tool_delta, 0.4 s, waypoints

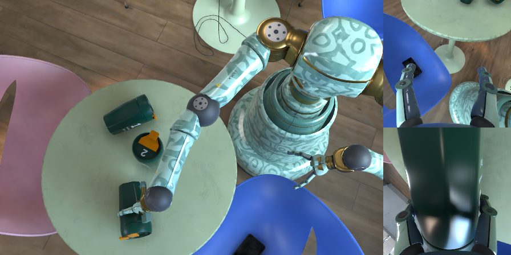R -173 1039 91, -48 87 -13, 86 49 12, 72, tips 0 -41 98, 0 42 98. L 275 1015 209, -79 61 -6, -9 -2 100, 83, tips 0 50 96, 0 -49 97. Camera 1787, -1 95 31, 100 1 0

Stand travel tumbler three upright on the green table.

R479481451504489511485t500540495i500440481
